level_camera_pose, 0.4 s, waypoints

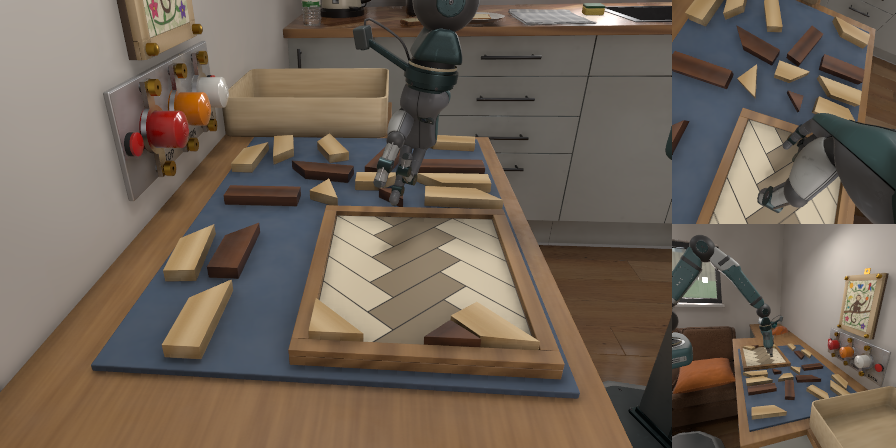R 63 288 627, -41 75 -52, 31 65 70, 44, tips 15 6 124, 15 87 125, 6 44 74. Base. Camera 382, -1 48 88, 100 2 0
R516572407459575448531565570044t500500500i500500500m500500500 B500500500

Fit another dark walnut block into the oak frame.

R505574435442567454491551585044t501499500
